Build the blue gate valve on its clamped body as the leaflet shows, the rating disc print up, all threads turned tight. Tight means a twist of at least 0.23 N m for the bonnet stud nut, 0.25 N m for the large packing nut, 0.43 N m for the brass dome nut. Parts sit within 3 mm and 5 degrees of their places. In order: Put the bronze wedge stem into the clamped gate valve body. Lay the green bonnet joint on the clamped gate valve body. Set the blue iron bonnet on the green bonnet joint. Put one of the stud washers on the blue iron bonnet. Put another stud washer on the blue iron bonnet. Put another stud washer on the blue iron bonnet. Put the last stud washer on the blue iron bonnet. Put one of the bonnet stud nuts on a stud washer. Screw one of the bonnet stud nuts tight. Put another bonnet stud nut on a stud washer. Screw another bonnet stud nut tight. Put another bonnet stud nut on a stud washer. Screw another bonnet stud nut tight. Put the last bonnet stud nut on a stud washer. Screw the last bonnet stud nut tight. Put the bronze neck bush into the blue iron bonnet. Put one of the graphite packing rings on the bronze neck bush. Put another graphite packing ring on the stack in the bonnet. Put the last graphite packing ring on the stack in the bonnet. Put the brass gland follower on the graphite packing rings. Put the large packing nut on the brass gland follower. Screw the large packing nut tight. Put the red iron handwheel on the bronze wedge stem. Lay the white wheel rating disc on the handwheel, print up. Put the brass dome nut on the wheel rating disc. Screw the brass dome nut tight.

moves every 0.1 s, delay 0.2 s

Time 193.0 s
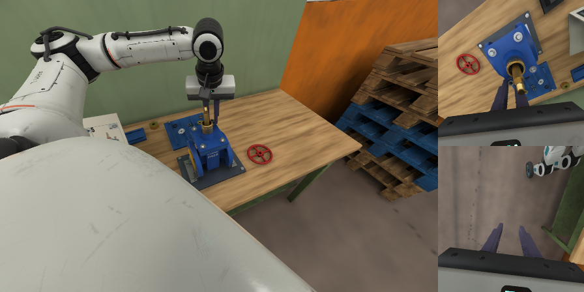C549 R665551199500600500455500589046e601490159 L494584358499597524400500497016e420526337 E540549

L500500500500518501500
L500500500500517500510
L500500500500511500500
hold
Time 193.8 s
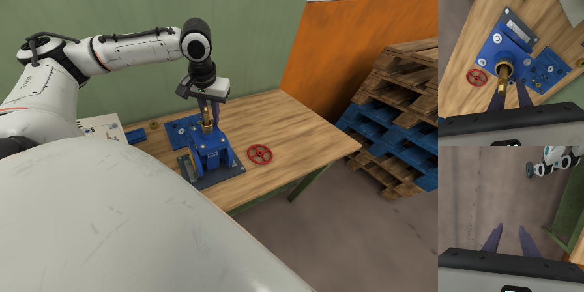C549 R665551199500600500455500589046e602490159 L494584358507597523406500533026e415528335 E540549

L500501500496500501500e503495501
L500501500493500503500
L500501500490500504500
L500501500488500504500
L499501500489500504500
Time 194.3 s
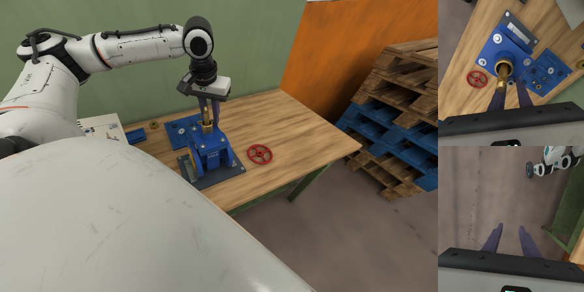C549 R665551199500600500455500589046e602490159 L494584358506598517406500533026e416526335 E540549

L500500499491500503500
L500500499495500502500
L500500500
hold
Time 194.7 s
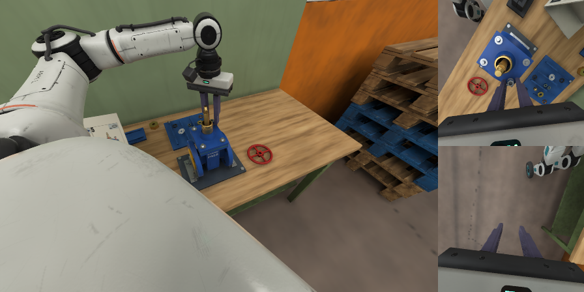C549 R665551199500600500455500589046e601490158 L494584358500600501406500533026e421526338 E540549

hold
L500500500501481500500
L500500500501461500500
L500500500500454500500
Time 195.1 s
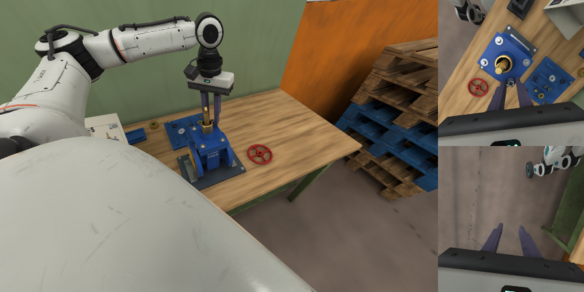C549 R665551199500600500455500589046e602490159 L494584358500600500405500530026e422525338 E540549

L500500500500454500500
L500500500500454500500e501497500
L500500500500457500500
L500500500500473500500
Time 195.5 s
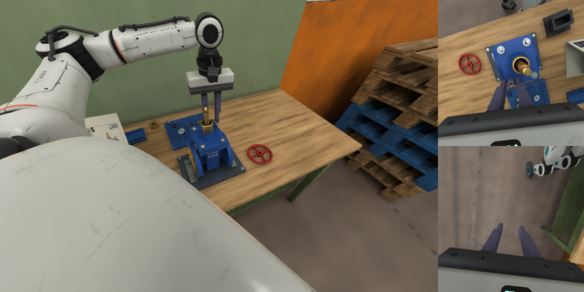C549 R665551199500600500455500589046e601490159 L494584358499600500407499463026e422526338 E540549

L500500500500490500500
hold
L500500500500500500486
hold
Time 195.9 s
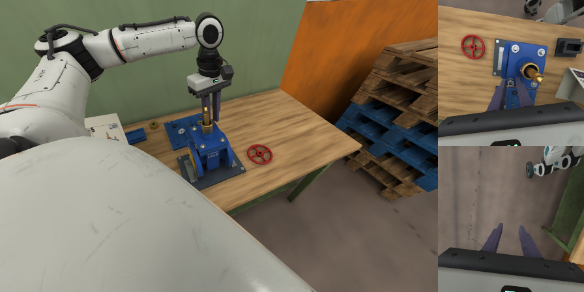C549 R665551199500600500455500589046e602490158 L494584358499600500424499435026e422525338 E540549

hold
hold
hold
hold
L500500500500504500500
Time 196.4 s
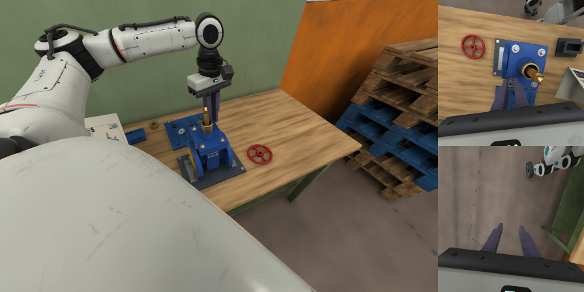C549 R665551199500600500455500589046e601490158 L494584358499600500424499435016e422525338 E540549

L500500500500523500495
L500500500500542500500
L500500500500551500500e500500500
L500500500500553500500
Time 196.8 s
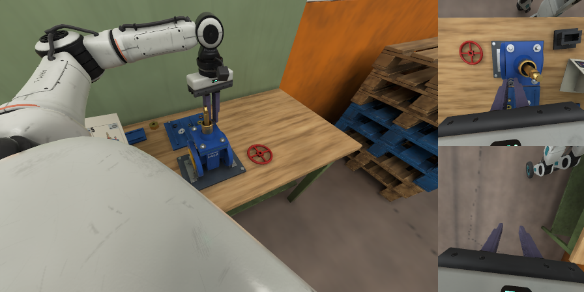C549 R665551199500600500455500589046e601490159 L494584358499600500411499454016e422526338 E540549

L500500500499553500500
L500500500499553500500e500500500
L500500500500553500500
L500500500500553500500
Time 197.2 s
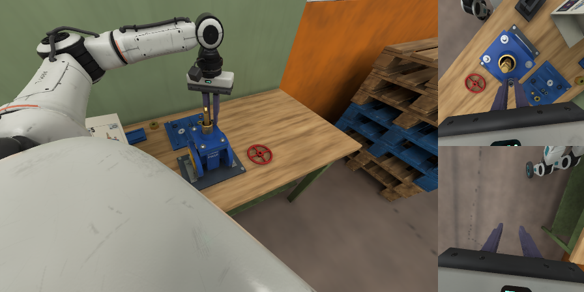C549 R665551199500600500455500589046e602490158 L494585358499600500405500531016e422526338 E540549

L500500500499553500500
L500500500500553500500e500500500
L500500500500553500500
L500500500499553500500
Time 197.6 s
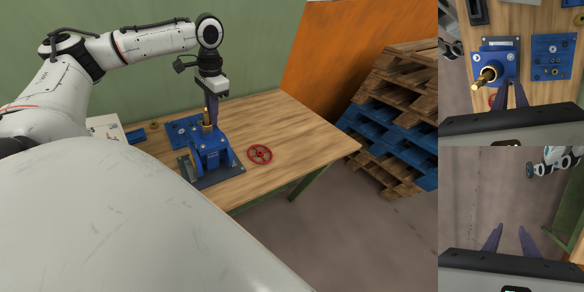C549 R665551199500600500455500589046e601490158 L494584358499600500456500590016e422527338 E540549

L500500500499553500500e500500500
L500500500500553500500
L500500500500553500500
L500500500499553500500
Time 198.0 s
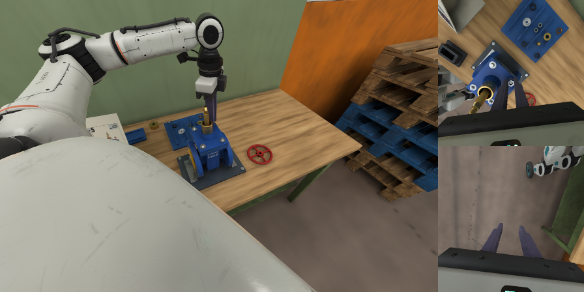C549 R665551199500600500455500589046e602490158 L494585358499600500533500594016e422527338 E540549

L500500500499553500500e500499500
L500500500499553500500
L500500500500553500500
L500500500500553500500
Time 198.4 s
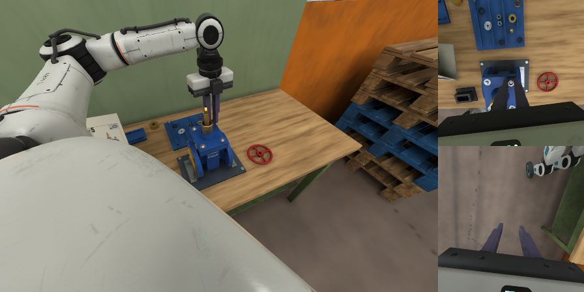C549 R665551199500600500455500589046e602490158 L494585358499600500591501542016e422527338 E540549

L500500500499553500500e498498499
L500500500499554500500
L500500500499553500500
L500500500500549500510
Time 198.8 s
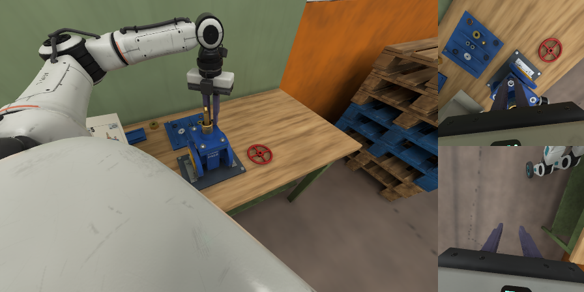C549 R665551199500600500455500589046e601489159 L494584358499600500593501464016e422527338 E540549

L500500500500531500500
hold
L499500500499502500500
hold
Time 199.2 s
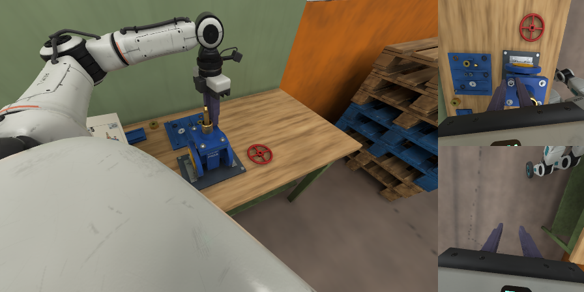C549 R665550199500600500455500589046e601490159 L494584358499600500559501419026e422528338 E540549

L500500500
hold
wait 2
L500500500501477500500
L500500500501455500500e498496499
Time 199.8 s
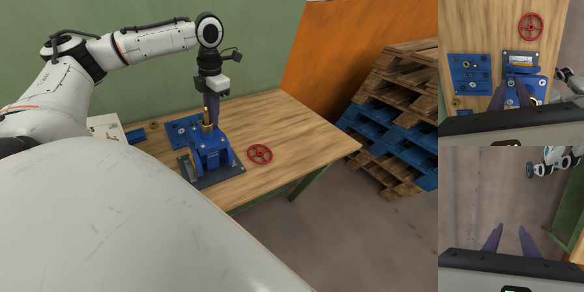C549 R665550199500600500455500589046e601490159 L494584358499600500558500419026e422528338 E540549

L500500500500447500500
L500500500500447500500
L500501500500447500500
L500500500500446500500
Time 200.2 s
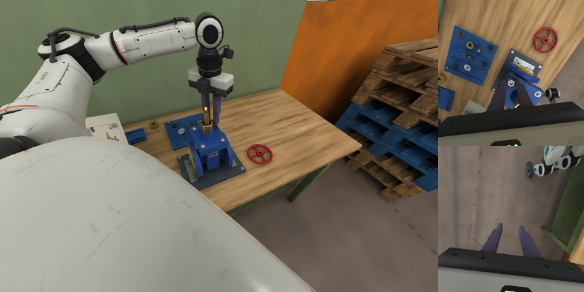C549 R665551199500600500455500589046e601490159 L494584358499600500587501450026e422527338 E540549

L500499500500446500500
L500500500501447500500e501497500
L500500500501447501500
L500500500500446500500
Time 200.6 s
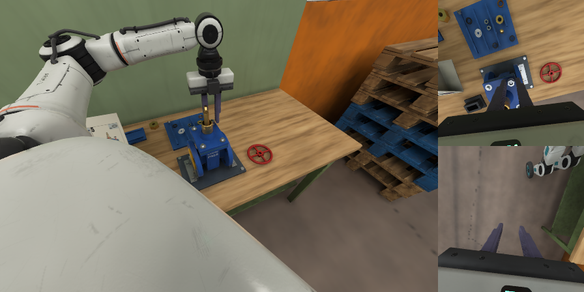C549 R665551199500600500455500589046e601490159 L494584358500600500593500538026e422527338 E540549

L500500500500446500500
L500500500500447500500e501497500
L500500500500447500500
L500500500500446500500
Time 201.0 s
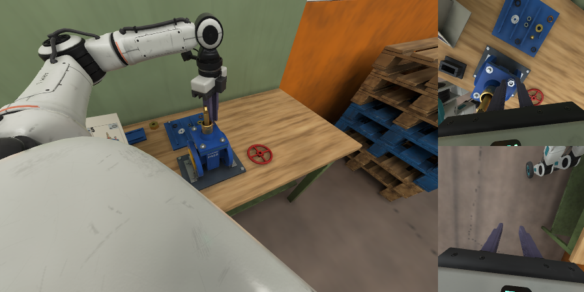C549 R665551199500600500455500589046e602490158 L494585358499600500537500593026e422527338 E540549

L500500500500446500500
L500500500500447500500e501497500
L500500500500447500500
L500499500500446500500
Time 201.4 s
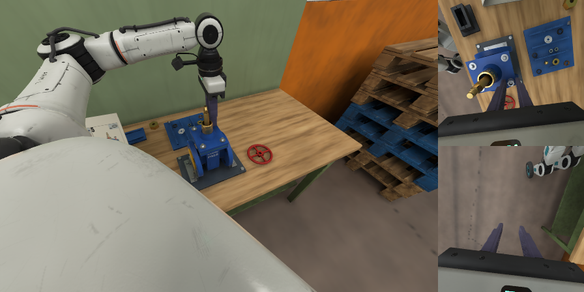C549 R665551199500600500455500589046e602490159 L494584358500600500458500591026e422527338 E540549

L499500500500446500500
L500501500500447500500e501497500
L500500500500447500500
L500499500500446500500
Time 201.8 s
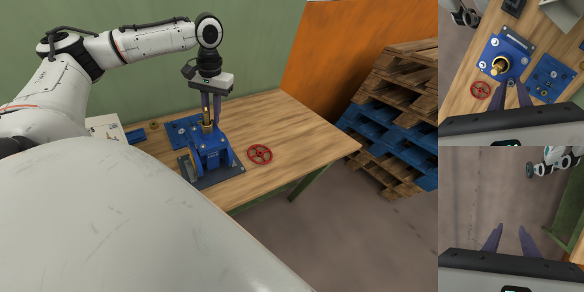C549 R665551199500600500455500589046e601490159 L494584358500600500406500533026e422526338 E540549

L500500500500446500500
L500501500500447500500
L500500500500447501500e501496500
L500500500500450501500
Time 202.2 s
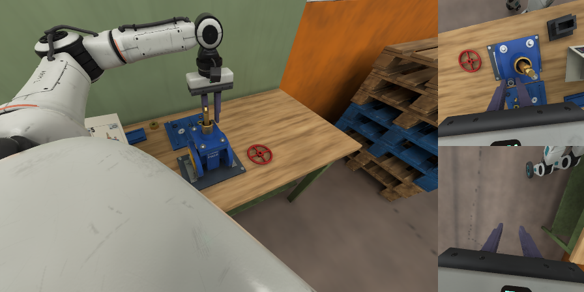C549 R665551199500600500455500589046e602490158 L494585358500600500411500455026e422526338 E540549

L500500500501469500500
L500500499500489500500
hold
L500500500500500500486
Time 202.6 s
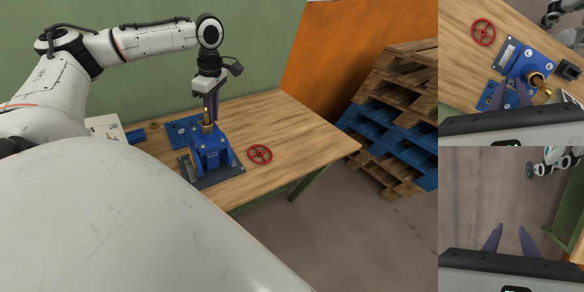C549 R665551199500600500455500589046e601490158 L494585358499600500458500409026e422525338 E540549

hold
hold
hold
hold
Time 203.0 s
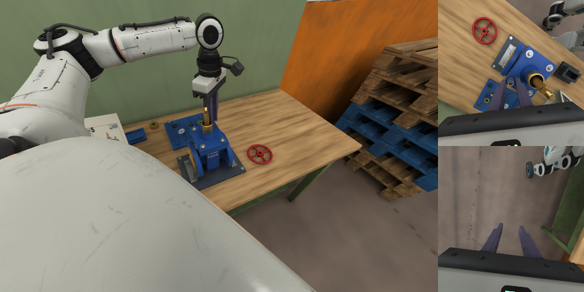C549 R665551199500600500455500589046e602490158 L494585358499600500460499409024e422525338 E540549

hold
L500500500500504500495
L500500500500523500500
L500500500500542500500
L500500500499551500500
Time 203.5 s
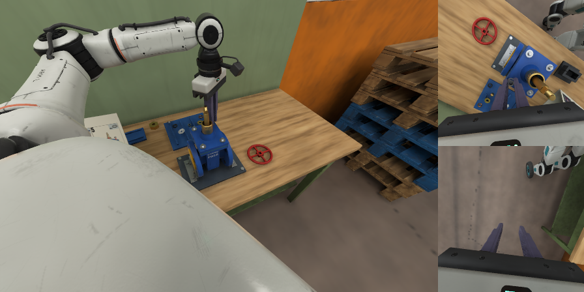C549 R665551199500600500455500589046e601490158 L494585358499600500457500410016e422525338 E540549

L500500500499553500500e500500500
L500500499500554500500
L500500499500554500500
L500500499499554500500
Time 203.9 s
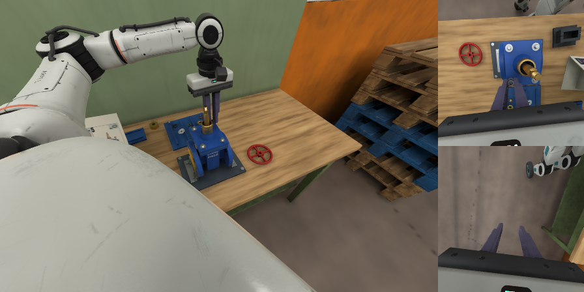C549 R665551199500600500455500589046e602490158 L494585358500600500409499459016e422526338 E540549

L500500499499553500500e501497500
L499500499499553500500
L499500499499554500500
L499500499499554500500
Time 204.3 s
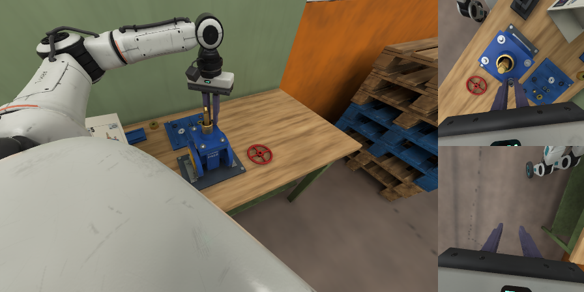C549 R665551199500600500455500589046e601490158 L494585358500600500407500537016e422526338 E540549

L499500500499553500500
L499500500500553500500
L499500500500553500500e501498500
L499500500500554500500
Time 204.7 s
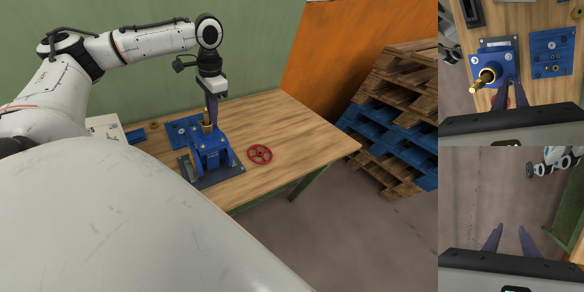C549 R665551199500600500455500589046e601490158 L494585358500600500463500593016e422527338 E540549

L499500500500554500500
L499500500500553501500
L499500500500553500500
L499500500500554500500e501498500
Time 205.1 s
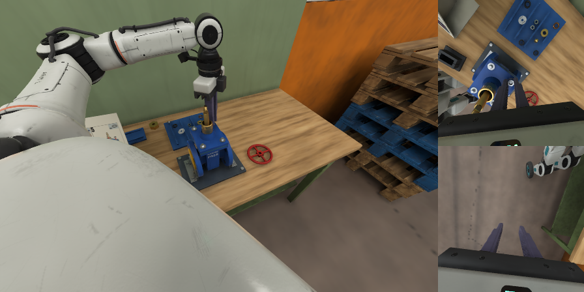C549 R665551199500600500455500589046e601490159 L494585358500600500541500591016e422527338 E540549

L499500500500554500500
L499500500500553500500
L499500500500553501500
L499500500500553500500
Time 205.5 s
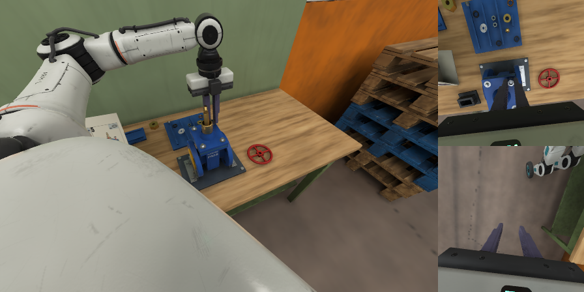C549 R665551199500600500455500589046e601490159 L494585358500600500594500533016e422527338 E540549

L500500500500554500500e500500500
L500500500500554500500
L500500500499550500510
L500500500500531500500
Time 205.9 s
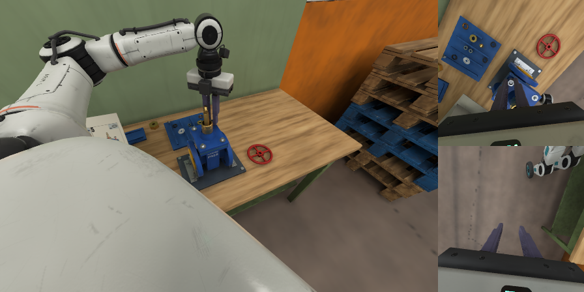C549 R665551199500600500455500589046e601490159 L494585358500600500589500455016e422528338 E540549

L500500500500511500500
hold
hold
hold
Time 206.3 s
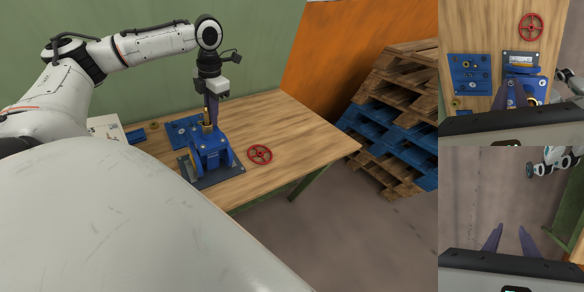C549 R665551199500600500455500589046e602490158 L494585358500600500559500419023e422529338 E540549

hold
hold
L500500500500478500500e501497500
L500500500500455500500
L500499500500447500500
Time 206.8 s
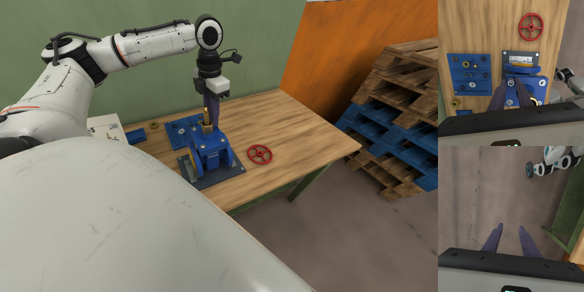C549 R665551199500600500455500589046e602490158 L494585358500600500562500421026e422529338 E540549

L500500500500447500500
L500500500500446501500e501496500
L500500500500446501500
L500500500501447500500
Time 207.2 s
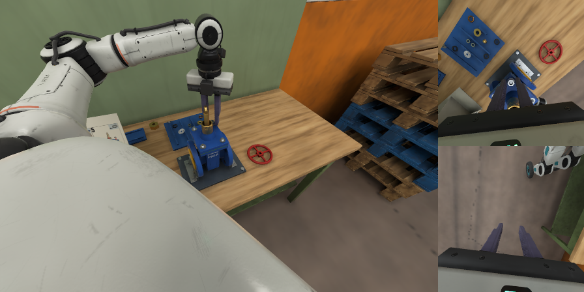C549 R665551199500600500455500589046e602490158 L494585358500600500599500488026e422528338 E540549

L500500500501447500500
L500500500500446500500
L500500500500446500500e501497500
L500500500500447500500
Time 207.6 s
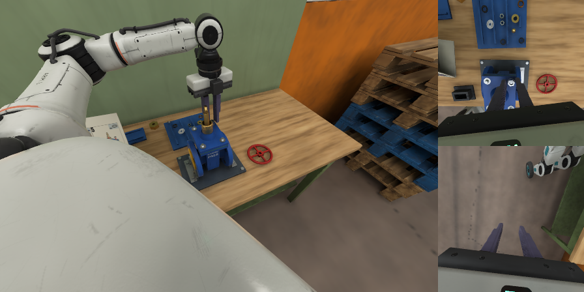C549 R665551199500600500455500589046e602490159 L494585358500600500577500564026e422527338 E540549

L500500500500447500500
L500500500500446500500
L500500500500446500500e501497500
L500500500500447500500
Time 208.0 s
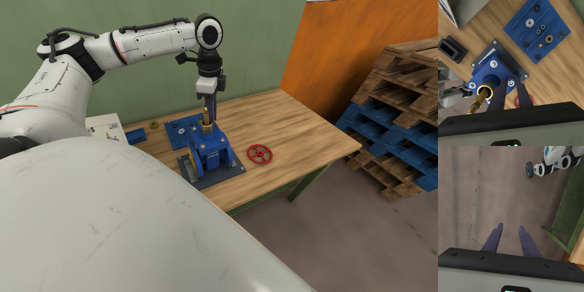C549 R665551199500600500455500589046e602490159 L494585358500600500518500598026e422527338 E540549

L500500500500447500500
L499500500500446501500
L500500500500446501500
L501500500500447500500e501497500
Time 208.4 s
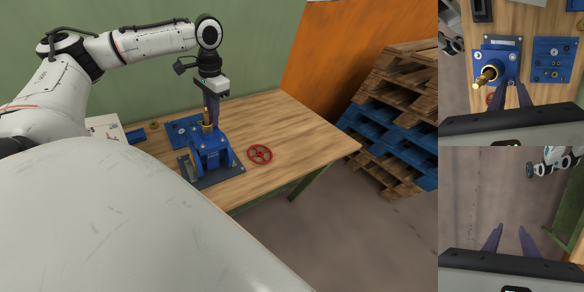C549 R665551199500600500455500589046e602490159 L494585358500600500433500574026e422526338 E540549

L500500500500447500500
L500500500501446500500
L500500500501446500500
L500500500500447500500e498496499
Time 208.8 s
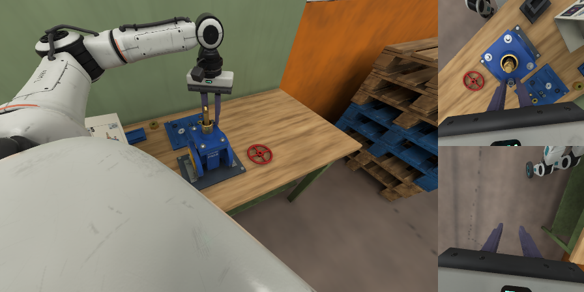C549 R665551199500600500455500589046e601490159 L494585358499600500400499503026e422526338 E540549

L500500500500447500500
L500500500500447500500
L500500500500450500500
L500500500500468500500
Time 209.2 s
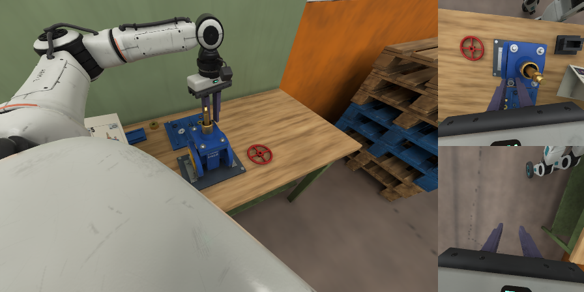C549 R665551199500600500455500589046e602490159 L494585358499600500428499430026e422525338 E540549

L500500500
hold
L500500500500500500486
hold
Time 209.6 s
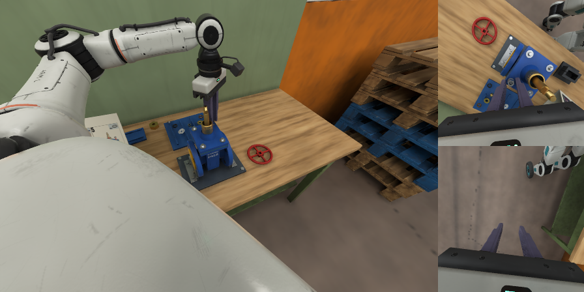C549 R665551199500600500455500589046e602490159 L494585358499600499460499409026e422525338 E540549

hold
hold
L500500500500504500500
L500500500500523500495
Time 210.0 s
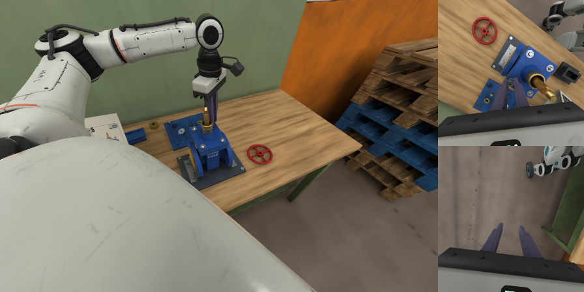C549 R665551199500600500455500589046e601490158 L494585358499600499460499408016e422525338 E540549

L500500500500543500500
L500500500500552500500e498498499
L500500500500553499500
L500500500500553500500
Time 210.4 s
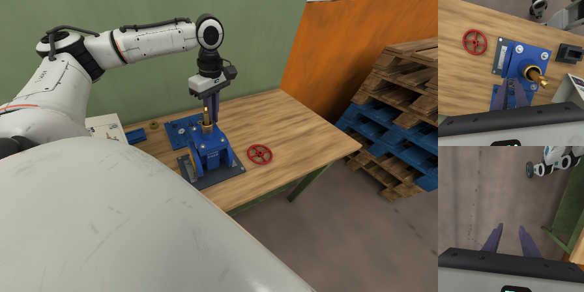C549 R665551199500600500455500589046e602490158 L494585358499600500425499434016e422526338 E540549

L500500500499554500500
L500500500499554500500
L500500500500553500500e500499500
L499500500500553500500
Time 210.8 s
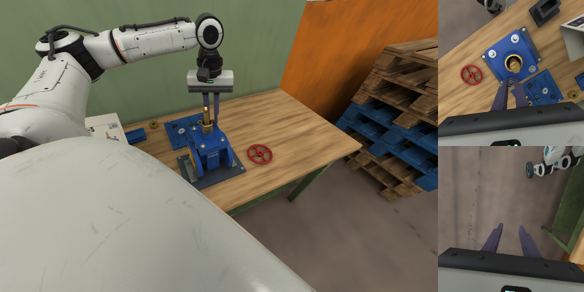C549 R665550199500600500455500589046e602490159 L494585358500600500400500508016e422526338 E540549

L499500500500554500500
L499500500499554500500
L499500500499553500500e501498500
L499500500500553500500
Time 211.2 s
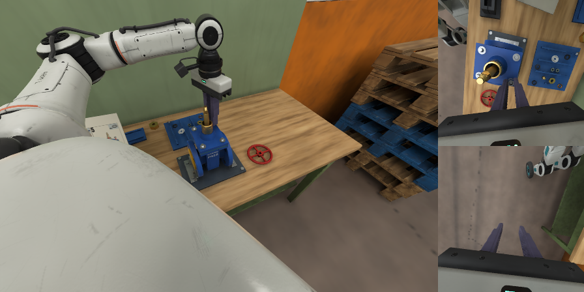C549 R665551199500600500455500589046e601490159 L494585358500600500437500578016e422526338 E540549

L499500500500554500500
L499500500500554500500
L499500500500553500500
L499500500499553500500
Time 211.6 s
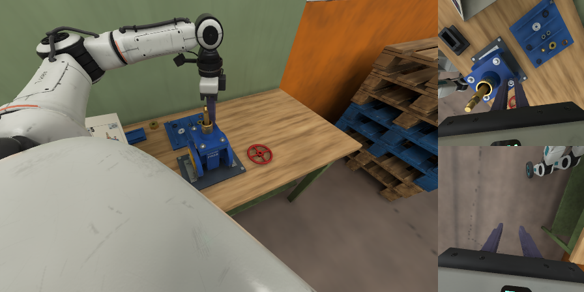C549 R665551199500600500455500589046e601490159 L494585358500600500513500599016e422526338 E540549

L499500500499554500500e501497500
L499500500500554500500
L499500500500553500500
L499500500500553500500
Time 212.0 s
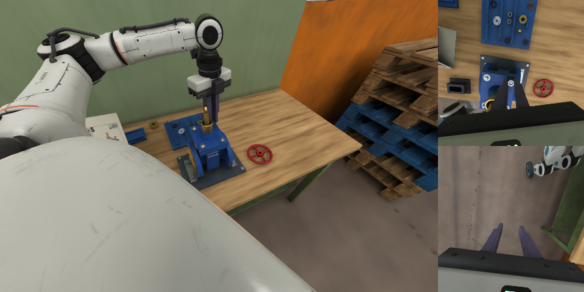C549 R665551199500600500455500589046e601490159 L494585358500600500574500567016e422527338 E540549

L499500500500554500500
L500500500500554500500
L500500500500554500500e501497500
L500500500500553500500
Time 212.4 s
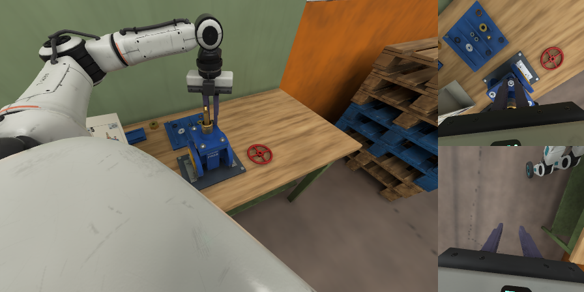C549 R665551199500600500455500589046e601490159 L494585358500600500599500483016e422528338 E540549

L500500500499550500510
L500500500499531500500
L500500500500511500500
hold
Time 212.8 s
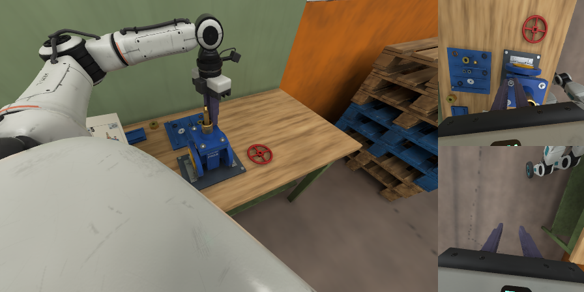C549 R665551199500600500455500589046e601490159 L494585358500600500561500421018e422527338 E540549

hold
hold
L500500500500478500500
L500500500500455500500
L500500500500447500500e501496500
